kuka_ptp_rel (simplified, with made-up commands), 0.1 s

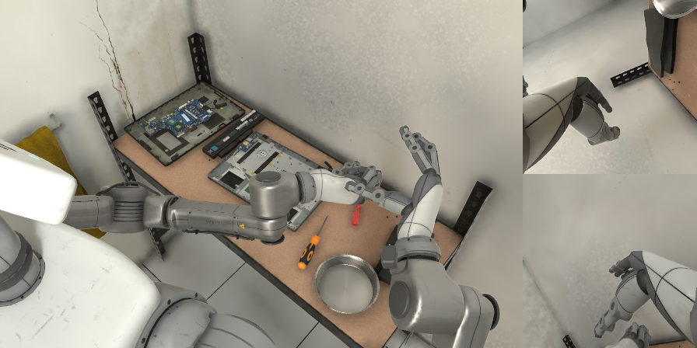R joints -11 38 31 132 -101 33 -133, 470 -320 395, 59 80 -10, 76 -51 40, 104, tips 9 -10 133, 25 112 135, 7 113 135, -11 113 131. L joints 45 1 -66 88 -22 -35 -15, 611 -284 200, 95 -24 -22, 22 97 -10, 19, tips 15 -26 134, 16 -76 135, 7 -47 80, -11 -43 71. Torso joints 614. Camera -41 -362 951, 57 29 -77, 40 -92 -5

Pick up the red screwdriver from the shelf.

R: PTP_REL {A1 0.02, A2 0.04, A3 0.06, A4 0.03, A5 -0.03, A6 0.04, A7 0.11}
L: PTP_REL {A1 2.84, A2 -0.56, A3 -3.53, A4 -1.97, A5 3.91, A6 -3.97, A7 5.51}
